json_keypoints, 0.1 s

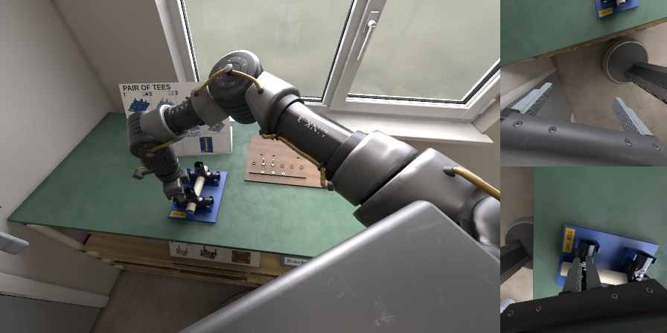R 530 30 77, 0 0 -100, 99 -11 0, 9. L 420 291 334, 0 0 -100, -87 -50 0, 110. Base. Camera 119 -32 654, 57 -27 -77, -43 -90 0
{"right": {"points": [530.4, 30.1, 196.5, 515.4, 31.6, 76.5, 544.8, 28.3, 76.5]}, "left": {"points": [419.8, 291.0, 453.6, 363.9, 258.2, 333.5, 476.5, 323.1, 333.7]}, "base": [0.0, 0.0, 0.000]}

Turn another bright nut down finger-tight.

{"right": {"points": [531.5, 29.7, 195.3, 517.8, 35.1, 75.4, 544.5, 24.2, 75.3]}, "left": {"points": [419.9, 290.7, 453.6, 364.0, 257.9, 333.5, 476.6, 322.8, 333.7]}}
